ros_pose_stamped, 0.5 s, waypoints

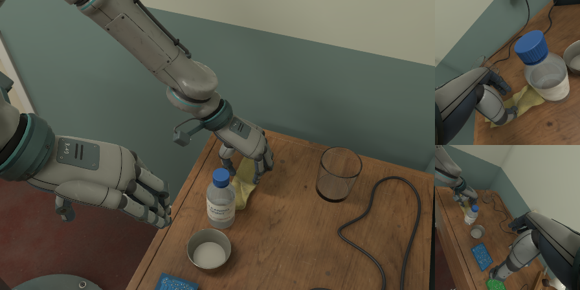R 499 0 290, 0 0 -100, 91 41 0, 93, tips 15 -10 122, 21 103 119, 4 105 123, -13 105 119, -28 101 98. L 605 279 47, 2 1 -100, -100 5 -2, 36, tips 15 -22 122, 21 -73 123, 4 -73 123, -13 -73 119, -27 -75 108. Camera 694 -234 709, -18 64 -74, 96 27 -1
right_pose: {position: {x: 0.4994, y: -0.0001, z: 0.2903}, orientation: {x: -0.542, y: -0.840, z: 0.000, w: 0.000}}
right_gripper: {position: 0.0931}
right_thumb: {thumb_x: 0.0148, thumb_y: -0.0097, thumb_z: 0.1220}
right_index: {index_x: 0.0213, index_y: 0.1034, index_z: 0.1191}
right_middle: {middle_x: 0.0039, middle_y: 0.1051, middle_z: 0.1229}
right_ring: {ring_x: -0.0126, ring_y: 0.1054, ring_z: 0.1195}
right_little: {little_x: -0.0284, little_y: 0.1015, little_z: 0.0984}
left_pose: {position: {x: 0.6048, y: 0.2785, z: 0.0475}, orientation: {x: -0.689, y: 0.725, z: -0.005, w: 0.011}}
left_gripper: {position: 0.0359}
left_thumb: {thumb_x: 0.0151, thumb_y: -0.0220, thumb_z: 0.1217}
left_index: {index_x: 0.0211, index_y: -0.0730, index_z: 0.1230}
left_middle: {middle_x: 0.0042, middle_y: -0.0729, middle_z: 0.1228}
left_ring: {ring_x: -0.0126, ring_y: -0.0727, ring_z: 0.1190}
left_little: {little_x: -0.0275, little_y: -0.0748, little_z: 0.1076}

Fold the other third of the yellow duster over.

right_pose: {position: {x: 0.4992, y: -0.0001, z: 0.2908}, orientation: {x: -0.542, y: -0.840, z: 0.000, w: 0.000}}
left_pose: {position: {x: 0.6071, y: 0.2861, z: 0.0680}, orientation: {x: -0.689, y: 0.724, z: -0.005, w: 0.011}}
left_gripper: {position: 0.0362}
left_thumb: {thumb_x: 0.0152, thumb_y: -0.0225, thumb_z: 0.1217}
left_index: {index_x: 0.0209, index_y: -0.0724, index_z: 0.1230}
left_middle: {middle_x: 0.0042, middle_y: -0.0724, middle_z: 0.1228}
left_ring: {ring_x: -0.0126, ring_y: -0.0730, ring_z: 0.1194}
left_little: {little_x: -0.0275, little_y: -0.0750, little_z: 0.1081}
